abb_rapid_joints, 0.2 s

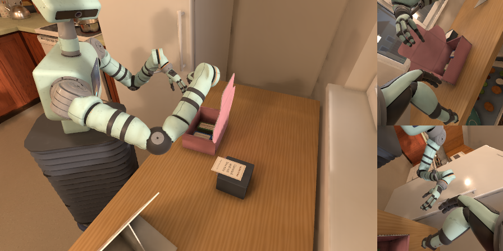R joints 65 42 -27 91 132 -89 -37, 526 -56 1024, 20 39 -90, -33 89 32, 68, tips 13 -1 104, 18 79 106, 3 80 105. L joints 35 23 -12 125 77 -114 27, 474 110 921, 21 0 -98, -60 79 -13, 69, tips 12 1 104, 18 -80 106, 4 -80 105. Torso joints 213. Base. Camera 337 -879 1497, 14 76 -63, 98 -20 -2
T_ROB_R: MoveAbsJ [64.8,41.5,-27.4,90.9,131.5,-89.3,-37.2], vmax, fine, tool0;
T_ROB_R: g_MoveTo 68.4;
T_ROB_R: Set_thumb [13.1,-1.3,104.2];
T_ROB_R: Set_index [17.7,79.4,105.6];
T_ROB_R: Set_middle [3.3,79.9,105.3];
T_ROB_L: MoveAbsJ [35.2,22.7,-11.6,125.2,76.8,-114.0,27.2], vmax, fine, tool0;
T_ROB_L: g_MoveTo 68.6;
T_ROB_L: Set_thumb [12.4,1.3,104.4];
T_ROB_L: Set_index [17.9,-79.6,105.5];
T_ROB_L: Set_middle [3.8,-80.2,105.1];
Set_torso [212.7];
Set_base [0.0,0.0,0.0];

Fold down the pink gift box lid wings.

T_ROB_R: MoveAbsJ [64.8,41.6,-27.4,90.9,131.6,-89.3,-37.2], vmax, fine, tool0;
T_ROB_R: g_MoveTo 68.6;
T_ROB_R: Set_thumb [13.2,-1.5,104.1];
T_ROB_R: Set_index [17.7,79.6,105.5];
T_ROB_R: Set_middle [3.3,80.1,105.3];
T_ROB_L: MoveAbsJ [35.3,22.7,-11.7,125.3,76.8,-114.0,27.2], vmax, fine, tool0;
T_ROB_L: Set_thumb [12.6,0.5,104.3];
T_ROB_L: Set_index [17.8,-79.0,105.4];
T_ROB_L: Set_middle [3.9,-80.3,105.1];
Set_base [16.8,16.6,-6.9];
